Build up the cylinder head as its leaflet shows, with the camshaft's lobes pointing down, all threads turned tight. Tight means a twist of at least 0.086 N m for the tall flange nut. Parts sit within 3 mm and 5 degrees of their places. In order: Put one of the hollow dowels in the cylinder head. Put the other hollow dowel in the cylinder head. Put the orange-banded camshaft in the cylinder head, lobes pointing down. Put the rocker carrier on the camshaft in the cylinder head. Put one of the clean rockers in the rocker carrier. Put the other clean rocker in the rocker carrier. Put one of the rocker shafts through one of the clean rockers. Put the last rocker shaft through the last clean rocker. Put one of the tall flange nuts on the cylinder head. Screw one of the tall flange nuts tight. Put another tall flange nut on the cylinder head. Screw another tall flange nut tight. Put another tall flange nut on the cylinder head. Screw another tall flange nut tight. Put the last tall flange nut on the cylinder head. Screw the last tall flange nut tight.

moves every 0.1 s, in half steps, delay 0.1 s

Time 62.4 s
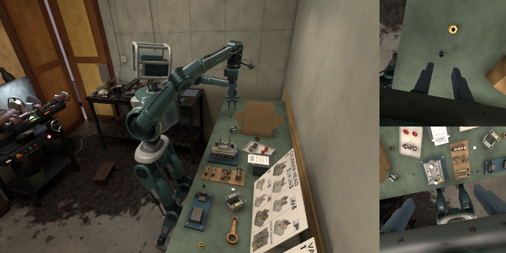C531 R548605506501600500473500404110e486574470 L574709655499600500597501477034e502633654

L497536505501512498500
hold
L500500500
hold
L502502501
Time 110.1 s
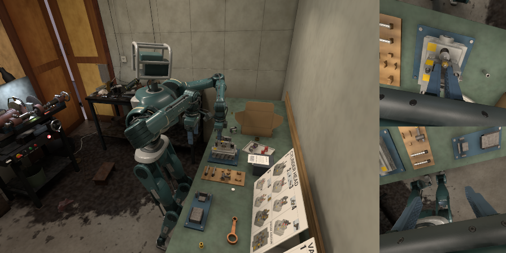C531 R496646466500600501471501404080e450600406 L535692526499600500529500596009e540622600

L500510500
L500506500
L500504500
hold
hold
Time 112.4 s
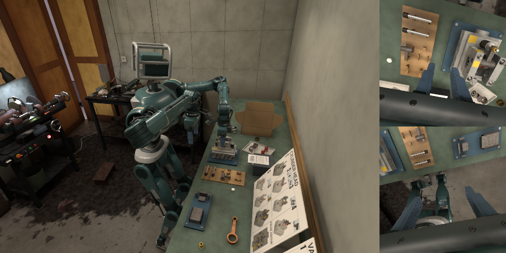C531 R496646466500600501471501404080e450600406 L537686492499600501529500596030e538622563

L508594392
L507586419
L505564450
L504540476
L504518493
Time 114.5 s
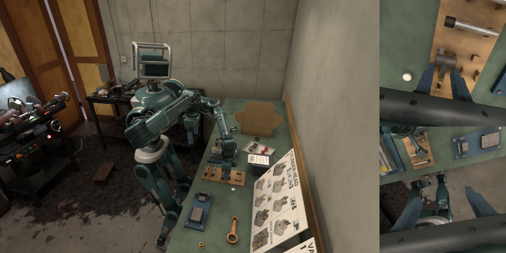C531 R496646466500600501471501404080e450600406 L539717470500600500528500596025e527641541

L500500500500500500500
hold
hold
hold
L500494500
L500482500
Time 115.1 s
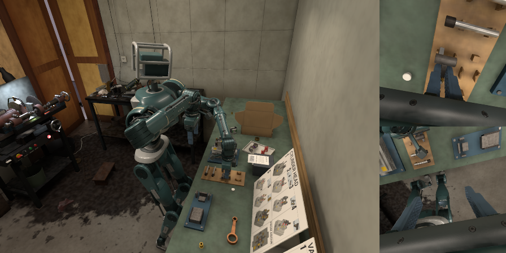C531 R496646466500600501471501404080e450600406 L539717470500600500528500596009e527641541

L502460507
L504434518
L510412540
L516396571e544430578
L522394597e545426605
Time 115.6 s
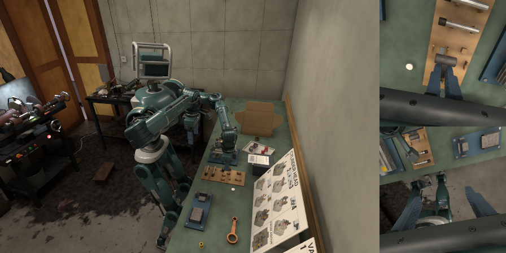C531 R496646465500600501471501404080e450600406 L541700476500600500528500596009e535629553

L527398619e538432622
L530418630502502501500e527448631
L530442630e515466630
L529476617e505482613
L522510595
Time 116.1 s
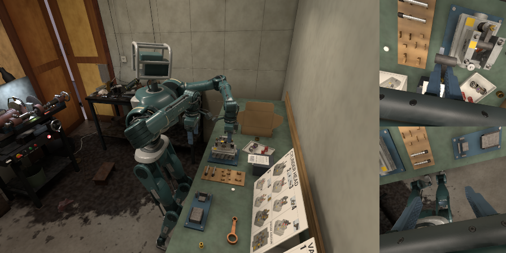C531 R496646466500600501471501404080e450601406 L548678509501600499529501596009e541616587

L516528564
L509526536
L504518516
hold
hold
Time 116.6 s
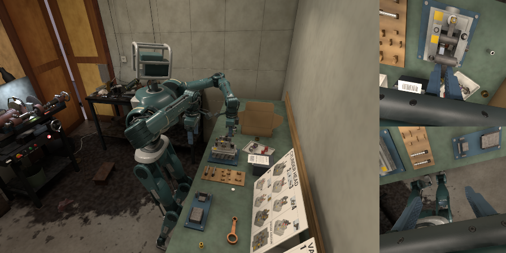C531 R496646466500600501471501404080e450600406 L551684521500600500529500596009e540619596

hold
L502510499
L502520499
L502524499500498500500
L500522500
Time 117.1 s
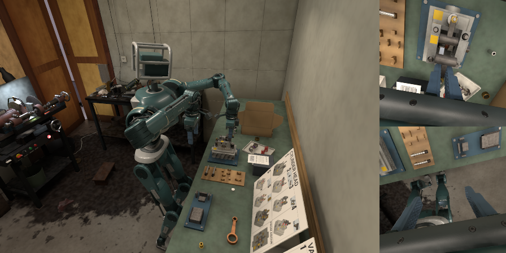C531 R496646466500600501471501404080e450600406 L551686521500600500529500596009e541621595

L500518500
L500512500
L500506500
L500502500
hold
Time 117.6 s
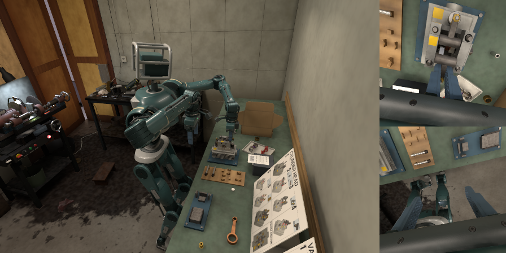C531 R496646466500600501471501404080e450600406 L551690521500600500528500596009e541622595

hold
L500502500
L500506500
L500508500
L500510500
L500512500
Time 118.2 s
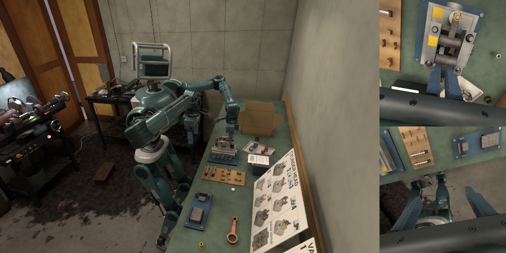C531 R496646466500600501471501404080e450600406 L551692521500600500528500596009e541623595

L500512500
hold
L500502500
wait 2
R502504486 L502502499500500500510
R502506468 L502502499500500500507
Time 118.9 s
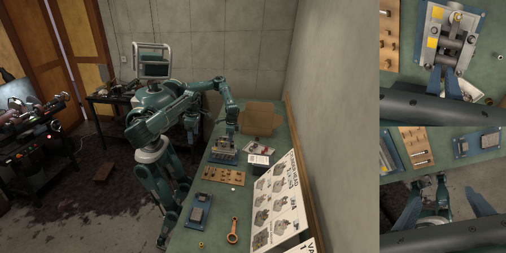C531 R496646465500600501471501404080e449601406 L551694521500600500528500596011e541624595

R504512437
R507516411 L500494500
R509520389e442550478 L498468499e497478503
R510522376e443548483 L498440499500502500500e495464503
R508520384e454544488 L491442494500508500500
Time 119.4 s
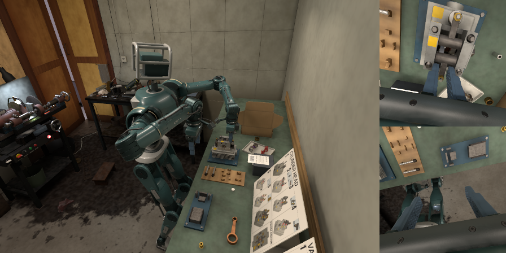C531 R498650442500600501471501404080e436614400 L551689521500600500528500596016e541620595

R507518405e469532494 L482462481500518500500
R505512435e482514499 L467482462500538500500
R503506464e490506499 L449494443500556500514
R502502484e498504499 L431500424500574500500
L420506413500586500500
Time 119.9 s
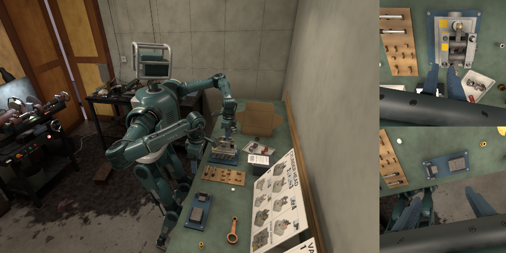C531 R500654423500600501471501404080e431618399 L542681511500600500560500580026e541618583

L417520408500588500500
L419538406500590500500
L421564409500590500500e474536394
L424584414498584499500e467548398
L436590427498570499500e466554417
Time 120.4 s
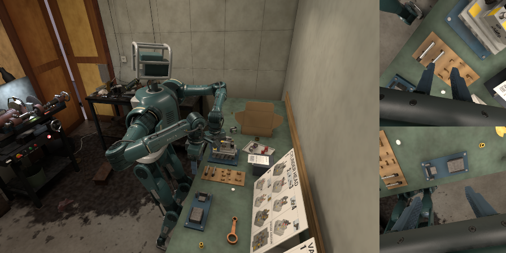C531 R500654423500600501471501404080e431618399 L520692485500600500600500507030e535627555

L450584445498554499500e467550436
L471560468498532499500
L490538485500514500500
L499516496
hold
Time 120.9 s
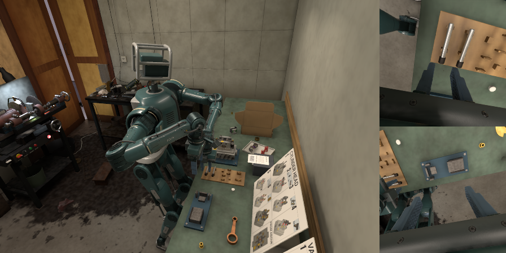C531 R500654423500600501471501404080e431619399 L510709474500600500596500472030e530636544

L502500501498500499500
L502500501
hold
hold
L498506501
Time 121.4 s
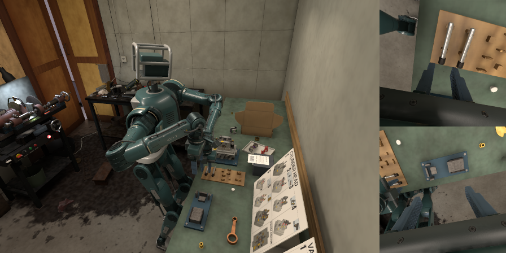C531 R500654423500600501471501404080e431619399 L510709474500600499596500472030e530636545

L495514503502500501500
L496526501
L498534499
L500530500
L499522502
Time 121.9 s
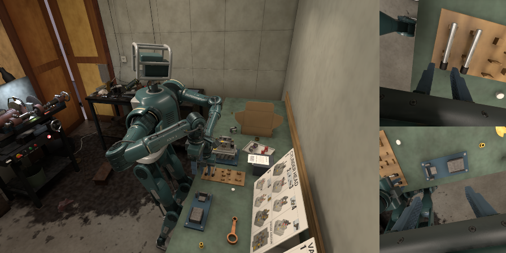C531 R500654423500600501471501404080e431619399 L510717475500600500596500471030e529640544

L499512502
hold
hold
L501500498500500500470
hold
L500500500
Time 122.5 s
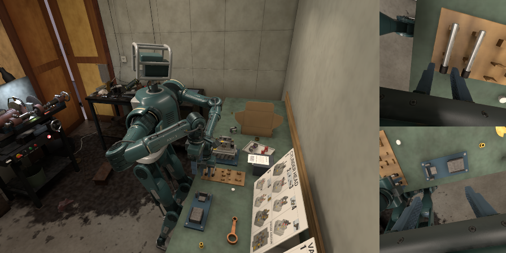C531 R500654423500600501471501404080e431619399 L510718475500600500596500471023e529641544

hold
hold
hold
L500496500
L503476503
L508450508
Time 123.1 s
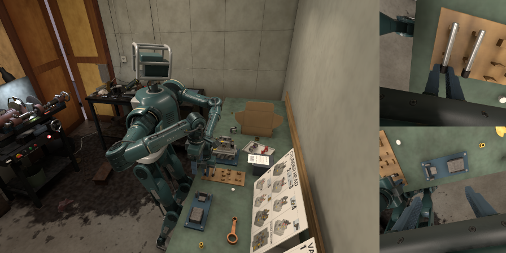C531 R500654423500600501471501404080e431619399 L510717475500600500596500471012e530640545

L525428523e520452526
L544418538
L564430554
L574452563
R500500500 L565468561
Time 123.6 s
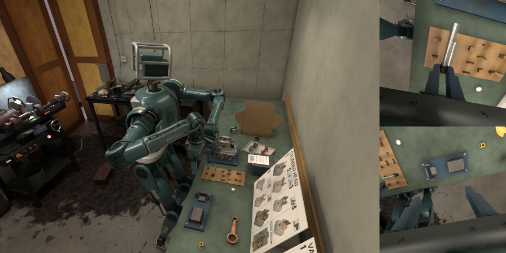C531 R500654423500600501471501404080e431619399 L521698485500600500596500472012e537629560

L545478549
L526488536e509482536
L514496524e506490524
L507500514e503498513
L502502507
